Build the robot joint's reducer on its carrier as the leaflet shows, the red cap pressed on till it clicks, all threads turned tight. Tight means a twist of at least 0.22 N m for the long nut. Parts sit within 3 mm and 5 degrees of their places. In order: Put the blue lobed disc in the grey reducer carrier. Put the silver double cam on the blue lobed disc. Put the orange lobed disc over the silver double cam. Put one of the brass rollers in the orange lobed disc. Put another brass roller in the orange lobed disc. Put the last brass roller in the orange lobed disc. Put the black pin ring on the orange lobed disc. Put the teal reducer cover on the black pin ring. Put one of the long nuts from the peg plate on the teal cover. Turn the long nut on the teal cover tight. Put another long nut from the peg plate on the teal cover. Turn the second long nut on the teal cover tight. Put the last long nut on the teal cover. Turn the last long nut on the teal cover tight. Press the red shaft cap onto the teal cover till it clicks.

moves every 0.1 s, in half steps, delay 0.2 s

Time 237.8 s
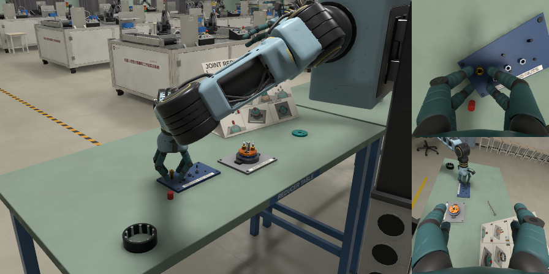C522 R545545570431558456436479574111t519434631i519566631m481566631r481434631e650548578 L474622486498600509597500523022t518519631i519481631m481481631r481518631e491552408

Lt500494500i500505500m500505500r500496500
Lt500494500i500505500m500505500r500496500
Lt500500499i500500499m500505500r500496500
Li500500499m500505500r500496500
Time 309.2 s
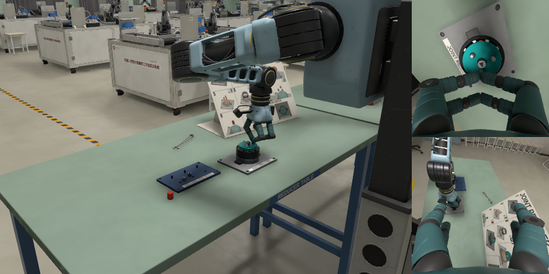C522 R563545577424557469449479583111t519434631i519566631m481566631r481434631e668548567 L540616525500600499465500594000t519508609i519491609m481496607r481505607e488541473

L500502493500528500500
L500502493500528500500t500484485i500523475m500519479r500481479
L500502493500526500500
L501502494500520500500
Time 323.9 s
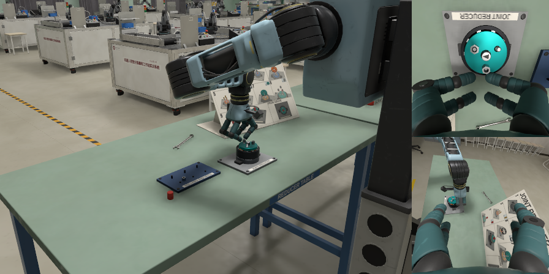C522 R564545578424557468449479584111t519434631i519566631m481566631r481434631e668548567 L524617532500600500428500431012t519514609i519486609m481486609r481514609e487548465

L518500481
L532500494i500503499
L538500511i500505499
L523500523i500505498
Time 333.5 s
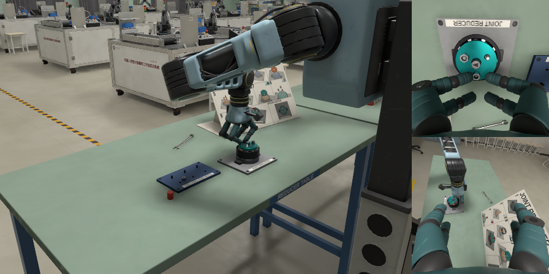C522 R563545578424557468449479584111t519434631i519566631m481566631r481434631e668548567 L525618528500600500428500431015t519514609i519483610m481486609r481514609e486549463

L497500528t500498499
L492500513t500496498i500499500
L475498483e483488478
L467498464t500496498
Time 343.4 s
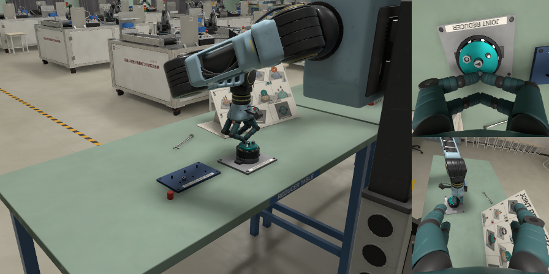C522 R563545577424557469449479583111t519434631i519566631m481566631r481434631e668548567 L526616530500600500419500442001t519508608i519491609m481495607r481504607e487548465

hold
L501500497500500500500
hold
hold
hold
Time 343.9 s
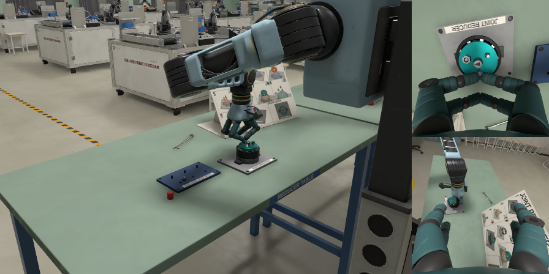C522 R563545577424557469449479583111t519434631i519566631m481566631r481434631e668548567 L526616530501600500417501443001t519508608i519491609m481495607r481504607e486548465

L501498497500500500500
hold
Lm500518479r500482479
hold
Lt500485486i500522476m500517480r500484481
Lt500492494i500513490m500508492r500493492
Lt500501500i500499500m500496500r500504500
Lt500503500i500497500m500493500r500506500
Lt500505500i500495500m500492501r500508501
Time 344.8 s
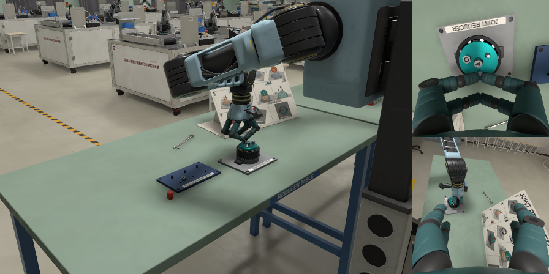C522 R563545577424557469449479583111t519434631i519566631m481566631r481434631e668548567 L526616530501600500418501443001t519508609i519491609m481495607r481505606e487548465

Lt500506500i500494500m500491501r500509501
Li500496500m500493501r500507501
Lm500496501r500504501
Lr500501501
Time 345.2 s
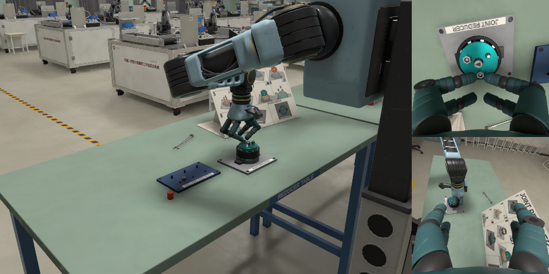C522 R563545577424557469449479583111t519434631i519566631m481566631r481434631e668548567 L526616530501600500418500443011t519514609i519486609m481486608r481514607e487548465

Lm500500501r500500501
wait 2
L493478490501492502500t500502500i500498500m500499500r500501500
L482460480504482502500
L465454461508462502500
L447462441516446502500
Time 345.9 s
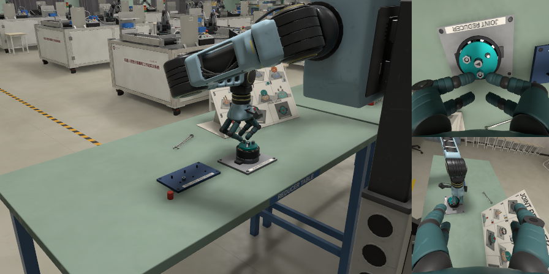C522 R563545577424557469449479583111t519434631i519566631m481566631r481434631e668548567 L526615529501600500418500442015t519515609i519485609m481483609r481516608e486548465

L438478431523434502500
L437488429528428503500
L439496432528424503500
L441498436527422501500
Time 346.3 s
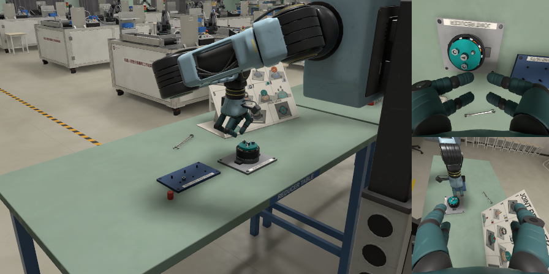C522 R563545577424557468449479583111t519434631i519566631m481566631r481434631e668548567 L520609523499600506433503426017t519517609i519483609m481483609r481517608e481545452

L442500437521420499500
L443500439514420493500
L445500441511420491500
L445500441507420488500e504478433
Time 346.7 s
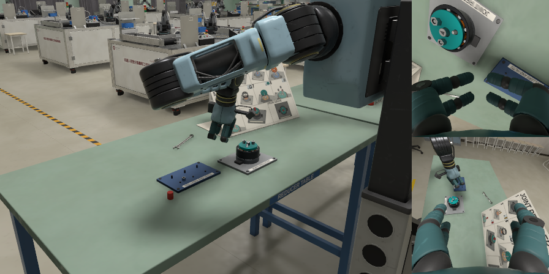C522 R563545577424557468449479583111t519434631i519566631m481566631r481434631e668548567 L508608511491597521476518405018t519517609i519483609m481483609r481517608e478545432

L443500442504420488500
L443500442500420486500
L443500442494420483500
L442502440487422480500
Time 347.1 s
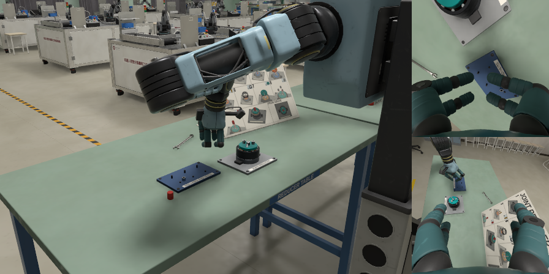C522 R563545577424557468449479583111t519434631i519566631m481566631r481434631e668548567 L499608502487597521522523405018t519517609i519483609m481483609r481517608e479541420

L439510440483422478500
L440520441482424476500
L446538447485430481500
L456554455489438483500
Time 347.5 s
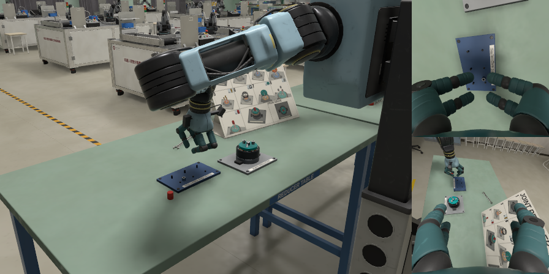C522 R563545577424557469449479583111t519434631i519566631m481566631r481434631e668548567 L489609492491599510564514425018t519517609i519483609m481482609r481517608e480538413

L470558469493452490500
L484550482497466495500
L495532492499480498500
L499516496
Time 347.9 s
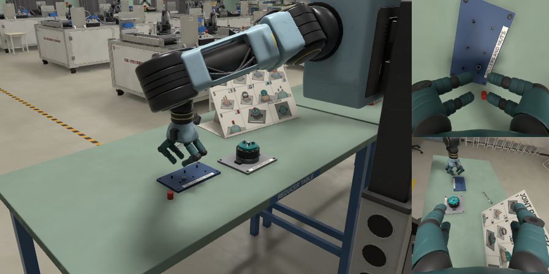C522 R563545577424558469449479583111t519434631i519566631m481566631r481434631e668548567 L481617484500600501588501453018t519517609i519483609m481482609r481517608e481538410

hold
hold
hold
L502512499499498503500
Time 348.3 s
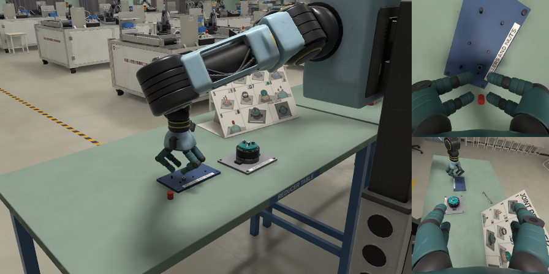C522 R563545577424558469449479583111t519434631i519566631m481566631r481434631e668548567 L480621483501600500592499461018t519517609i519483609m481482609r481517608e482540411

L501526497
L501540497
L502546499500498500500
L502542499
L502532499e499508513
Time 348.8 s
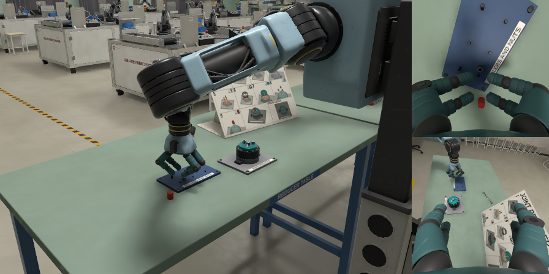C522 R563545577424558469449479583111t519434631i519566631m481566631r481434631e668548567 L480623483500600500593500462018t519517609i519483609m481482609r481517608e482541412

hold
L501508497501500502500
hold
hold
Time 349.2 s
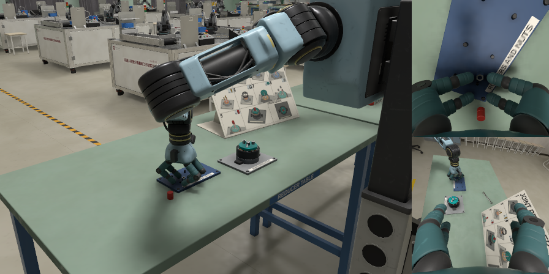C522 R563545577424558469449479583111t519434631i519566631m481566631r481434631e668548567 L480631483500600500593500463018t519517609i519483609m481482609r481517608e482543413

hold
L502500499500498500500t500496500i500505500m500505500r500496500
L501500497500496500500
Lt500495500i500505500m500505500r500496500
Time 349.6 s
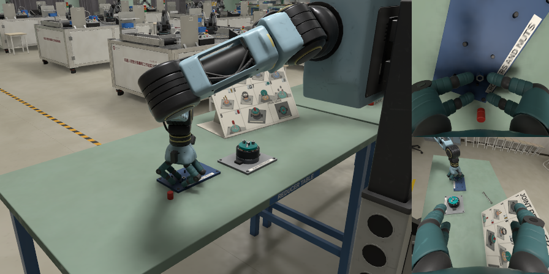C522 R563545577424558469449479583111t519434631i519566631m481566631r481434631e668548567 L480631483499600500593501463017t519517609i519483609m481483609r481517608e482543413

Lt500495500i500505500m500505500r500496500
Lt500495500i500505500m500505500r500496500
Lt500501500i500499500m500505500r500496501
Li500499499m500505500r500496500
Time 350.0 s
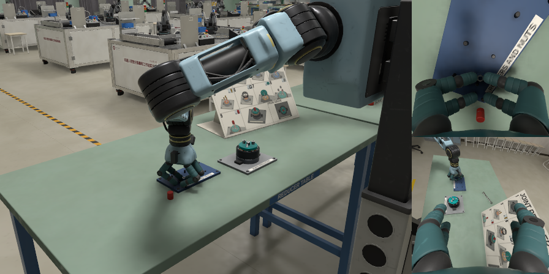C522 R563545577424558469449479583111t519434631i519566631m481566631r481434631e668548567 L480631483499600500593500464007t519511609i519488609m481489609r481512608e482543413

Lm500505500r500495500
Lr500495500
Lt500499499i500502499m500501499r500499499
Lt500497498i500505497m500503497r500497497
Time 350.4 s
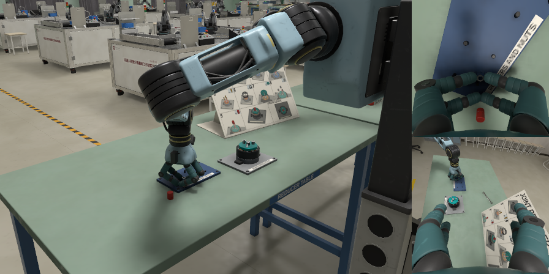C522 R563545577424558469449479583111t519434631i519566631m481566631r481434631e668548567 L480631483499600500593500464009t519513609i519487609m481494609r481508609e482543413

Lt500495497i500508495m500506494r500494494
Lt500495497m500507494
Li500507496
Lr500494496
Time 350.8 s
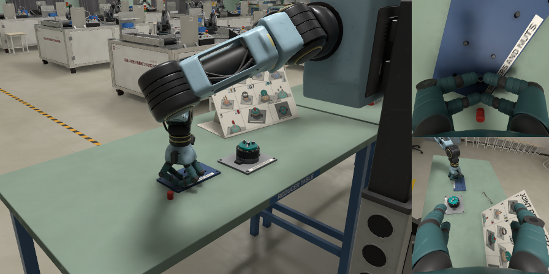C522 R563545577424558469449479583111t519434631i519566631m481566631r481434631e668548567 L480631483499600500593500464005t519511608i519489608m481495608r481507608e482543413

Lm500506496
hold
hold
L502472499
L506442501501502502500
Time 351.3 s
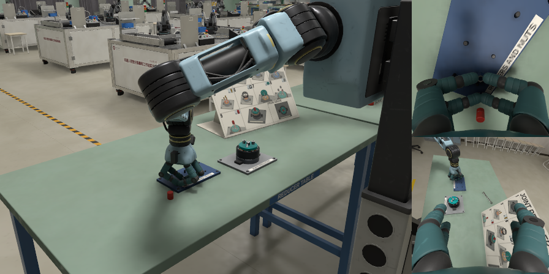C522 R563545577424558469449479583111t519434631i519566631m481566631r481434631e668548567 L480631483499600500593500464005t519511608i519490608m481495608r481506608e482543413

L521408510507504507500
L541390523514506515500
L574402544522508519500
L604426561526512521500
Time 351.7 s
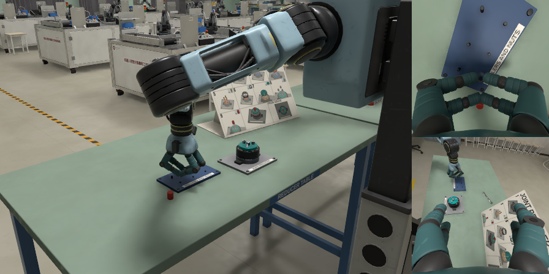C522 R563545577424558469449479583111t519434631i519566631m481566631r481434631e668548567 L482621484497600502593503463005t519511608i519490608m481495608r481506608e482540411

L627458577522514512500
L635480586514514500500e490554595
L638494591494512487500
L636500591478512481500
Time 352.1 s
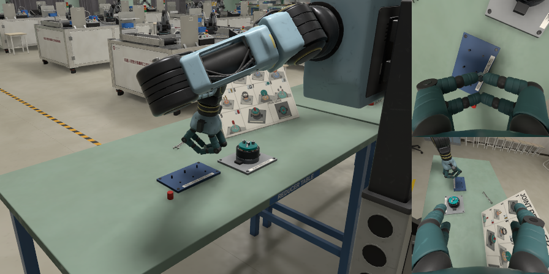C522 R563545577424558469449479583111t519434631i519566631m481566631r481434631e668548567 L498609494488598515589518459005t519511608i519490608m481495608r481506608e481541413

L626508583472512483500
L611516571475510488500
L579526548486506493500
L549530528492504495500
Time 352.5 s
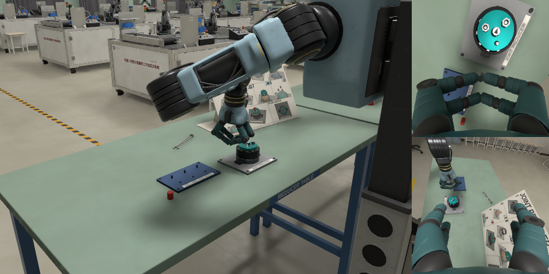C522 R563545577425558469449479583111t519434631i519566631m481566631r481434631e668547567 L520610509497600505587505452005t519511608i519490608m481495608r481506608e481552437

L523524509
hold
hold
hold
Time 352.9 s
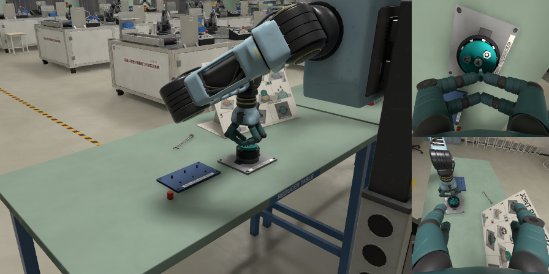C522 R563545577424557469449479583111t519434631i519566631m481566631r481434631e668548567 L528615514500600499586500449005t519511608i519490608m481495608r481506608e486557450

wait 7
L499500498
L499502498
L499504498
L501506497
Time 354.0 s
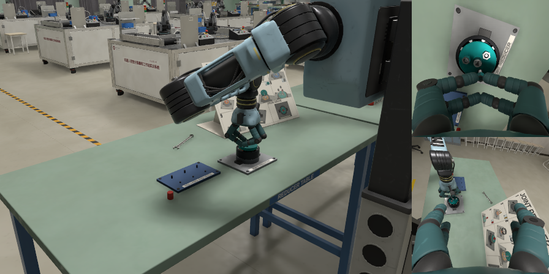C522 R563545577424557469449479583111t519434631i519566631m481566631r481434631e668548567 L528615514500600500586500449005t519511608i519490608m481495608r481506608e486557450

L501508497
L501510497
L499510498
L499508498
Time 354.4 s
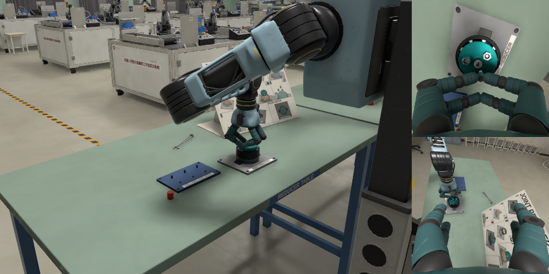C522 R563545577424557469449479583111t519434631i519566631m481566631r481434631e668548567 L528616515500600500586500449005t519511608i519490608m481495608r481506608e487558450

hold
hold
Lt500497499i500505497m500505497r500496497
Lt500499500i500502499m500502499r500498499
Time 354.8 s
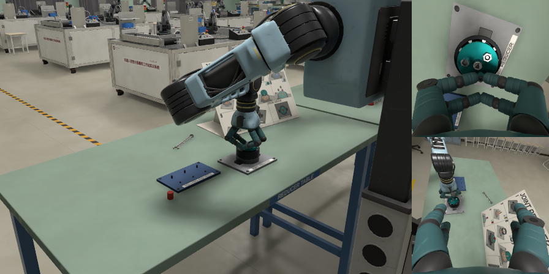C522 R563545577424557469449479583111t519434631i519566631m481566631r481434631e668548567 L528617515500600500586500449005t519511608i519490608m481495608r481507608e487558450

Lt500501500i500499500m500499500r500501500
Lt500503500i500497500m500497500r500503500
Lt500503500i500497500m500497500r500503500
hold
L501498497i500499500
Lt500499500m500495500r500503500
Lt500499500m500494500r500504500
